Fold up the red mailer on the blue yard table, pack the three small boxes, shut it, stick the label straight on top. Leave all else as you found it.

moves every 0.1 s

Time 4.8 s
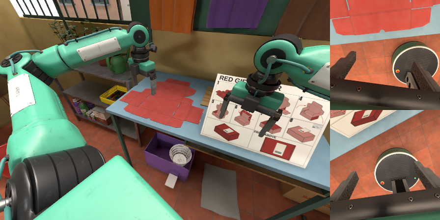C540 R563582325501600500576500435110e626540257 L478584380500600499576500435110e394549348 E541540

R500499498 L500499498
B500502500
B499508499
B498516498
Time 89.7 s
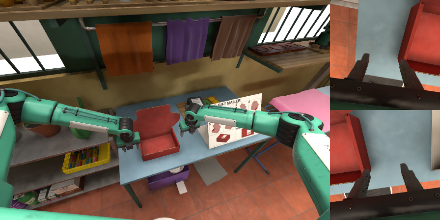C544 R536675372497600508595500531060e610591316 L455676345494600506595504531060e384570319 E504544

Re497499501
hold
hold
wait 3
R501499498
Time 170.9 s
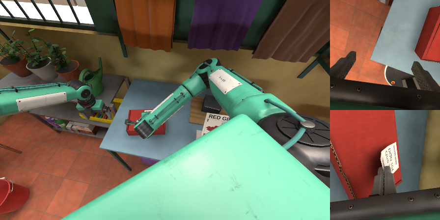C554 R477676357496571570496429571000e551595360 L412660345500600500600500504110e378557274 E470554

R500513494500500500515
R500505499
R500497502
R500491499
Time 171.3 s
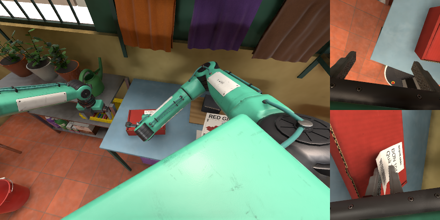C554 R477679356496571570496429571015e551597359 L412660345500600500600500504110e378557274 E470554

R501489493
R501488489e496495501
R501488487
R501489488
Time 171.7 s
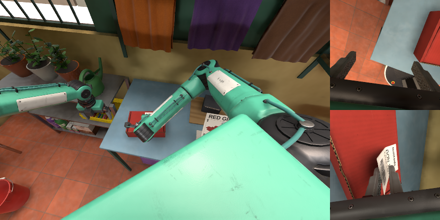C554 R478675353496571570496429571015e550595360 L412660345500600500600500504110e378557274 E470554

R501491490
R500494494
hold
hold
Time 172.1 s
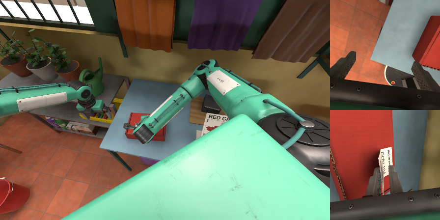C554 R478672350496571570496430571015e550595360 L412660345500600500600500504110e378557274 E470554

hold
L508507501500500497500
L518516504500499494500
L528526507499498490500
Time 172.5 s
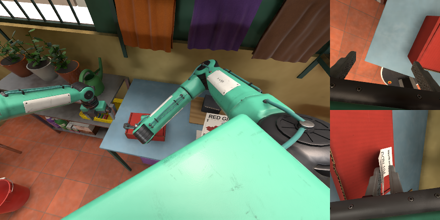C554 R478672350496571570496430571015e550595360 L417665347505600499600495505110e379561275 E470554

L535532510499497487500e515537511
R500500498499502500500 L536536510499496487500
R500502497497503500500 L533534510499497488500
R501503496496504500500 L521531505500498492500
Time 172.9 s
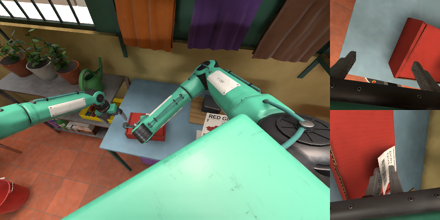C554 R478673350498573568498432573015e549595360 L431679351523597498597477510110e385576279 E470554

R501503496495505500500 L509527501
R500503496495505500500 L501521499
R500503497495504500500 L500515499
R500504497495504500500 L500507499
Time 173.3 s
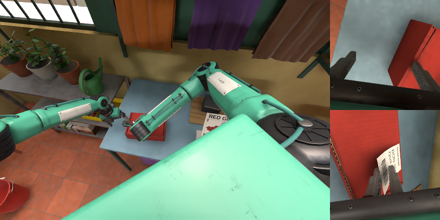C554 R478674349502578563503437578015e550597359 L432688352524597498597476510110e388585280 E470554

R500504497495504500500
R500504497494502500500 L500501499
R500504497494501500500 Le504500503
R500504498494500500500
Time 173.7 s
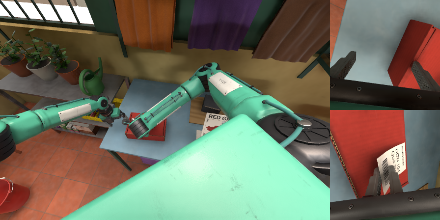C554 R477677348504583556505444583015e551598359 L432688352525597499596475510110e388585280 E470554

R501505497493500501500
R501504498493500501500
R500504497493500501500
R500503498494500501500e502497501
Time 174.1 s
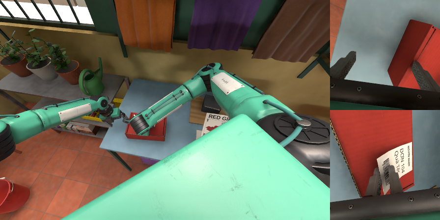C554 R477679347503588547505452588015e554598359 L432688352525597499596475510110e388584280 E470554

R500503498494500500500
R500503498494500500500
R500503498494500501500
R501502498495500501500
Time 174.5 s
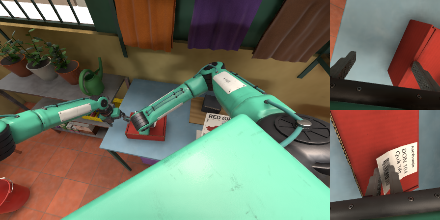C554 R478680347503592540506460591015e556597360 L432688352525597499596475510110e388584280 E470554

R500502497495500501500
R500501493495500500500
R499500490495500500500
R499500487496500500500
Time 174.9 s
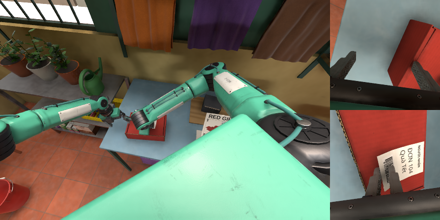C554 R477681344502594533506467594015e557597359 L432688352525597499596475510110e388584280 E470554

R499500485496500500500
R499499484496500500500
R499498485496500501500
R499498490
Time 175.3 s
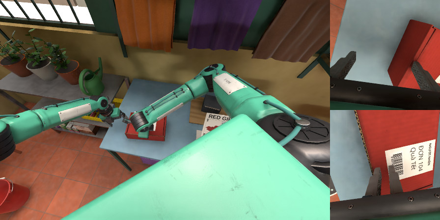C554 R477681338502596528506472596015e557598359 L432688352525597499596475510110e388584280 E470554

hold
hold
R501500499
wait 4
R500500499
hold
hold
hold
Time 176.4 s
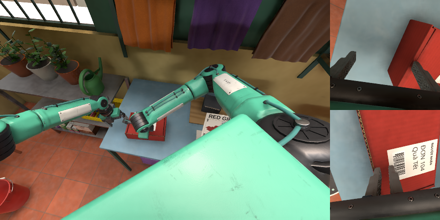C554 R477681338502596528506472596015e557599359 L432688352525597499596475510110e388584280 E470554

R501492504499500500500
R501486510497500500500
R502488521493500501500
R503496529488500501500e517486504
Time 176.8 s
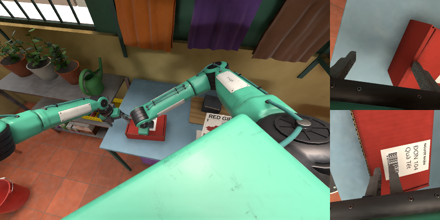C554 R477677342502597523506477597015e560596360 L432688352525597499596475510110e388584280 E470554

R503500533485500501500e516487503
R502502531486500501500
R501508521490500501500
R500515509495500501500
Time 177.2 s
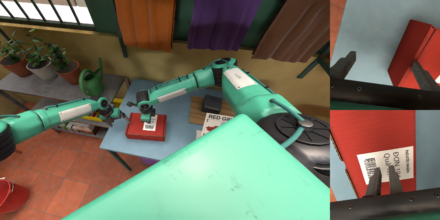C554 R478679354501600504506495600015e565593360 L432688352525597499596475510110e388585280 E470554

R500517502
R501513499
R501507499
hold
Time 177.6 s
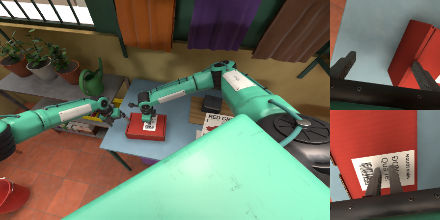C554 R478684355500600503506497600015e565595360 L432688352525597499596476510110e388585280 E470554

hold
R501497498
R500491498500500499535
R499490499
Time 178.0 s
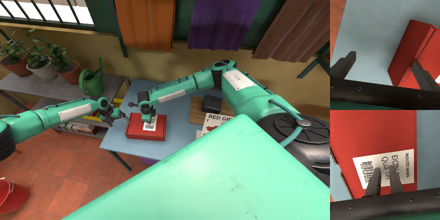C554 R478682355500600503506497600028e565595360 L432688352525597499596475510110e388585280 E470554

hold
hold
R501500499
R501507499
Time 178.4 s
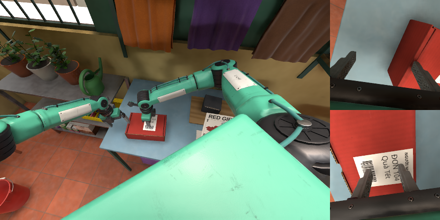C554 R478682355501600503506497600050e565594360 L432688352525597499596475510110e388585280 E470554

R501512499
R500510499
R500503499
R500497499
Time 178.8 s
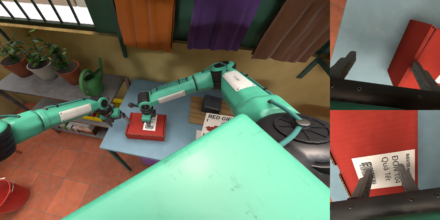C554 R478684355500600503506497600050e565595360 L432688352525597499596476510110e388585280 E470554

R500491499500500500536e499494503
R499490499
hold
hold
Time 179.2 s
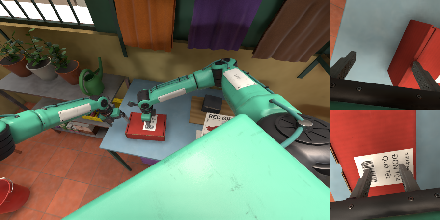C554 R478681355500600503506497600065e565593360 L432688352525597499596475510110e388584280 E470554

hold
hold
R500500499
R500506499
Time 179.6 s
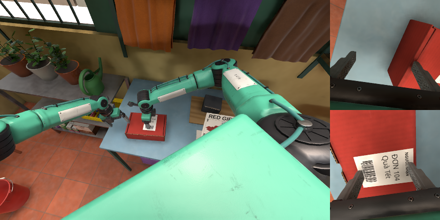C554 R478681355500600503506497600086e565593360 L432688352525597499596475510110e388584280 E470554

R500511499
R500509499
R500504499
R500505499
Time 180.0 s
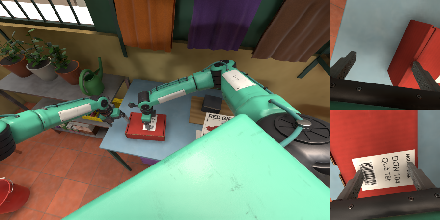C554 R478683355500600504506496600086e564595360 L431688352524597499596476510110e388584280 E470554

hold
hold
R500494499 L499494499
R501483499 L499485499
R506468497 L496474498500501502500
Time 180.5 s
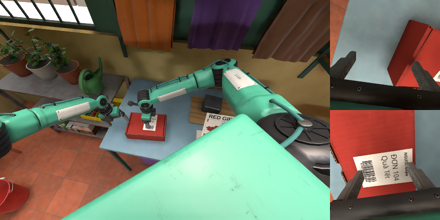C554 R478679355500600503506497600086e566593360 L432684351524597498597476510110e388582279 E470554

R516460494500500500505 L493468494500502503500e492476500
R528462492 L485466491501504506500
R538469490500500500504 L477469489502506509500
R543474489 L473472488502507510500
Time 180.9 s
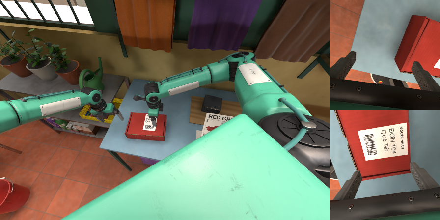C554 R491665352500600504506496600095e578586360 L424671349514599499599486503110e382571278 E470554

R542476488499500500503e541482492 L473473489501507510500
R539478489e537482491 L476476490501506509500
R535481491 L479480491501505507500
R526485492 L485486492501504505500
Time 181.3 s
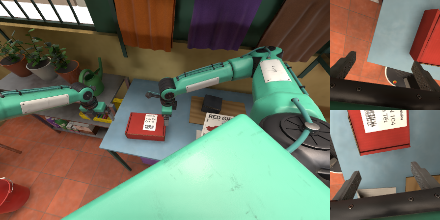C554 R507656349500600503506497600098e595578356 L415662345503600500600497495110e377560274 E470554

R518489494 L489489495500503504500e500489500
R509494497 L494495497
R503498499500500499503
hold
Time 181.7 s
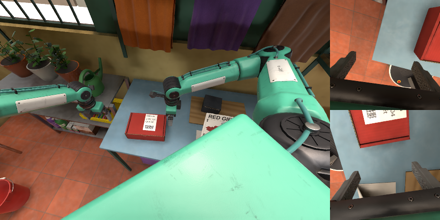C554 R510655348500600503506497600101e600577354 L413661344500600500600500493110e377557273 E470554

hold
hold
hold
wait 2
R499499498
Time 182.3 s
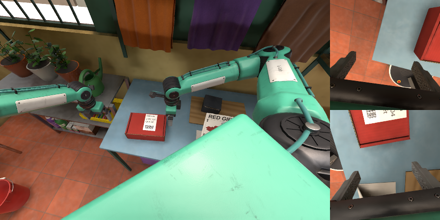C554 R510655348500600503506497600101e600577355 L413661344500600500600500493110e377557273 E470554

hold
R499499498 L500499498
hold
hold
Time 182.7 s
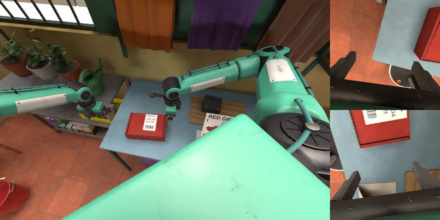C554 R510655348501600503506497600101e600577355 L413661344500600500600500493110e377557273 E470554

hold
hold
hold
hold
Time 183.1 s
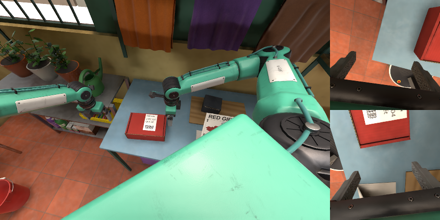C554 R510655348500600503506497600101e600577355 L413661344500600500600500493110e377557273 E470554

done
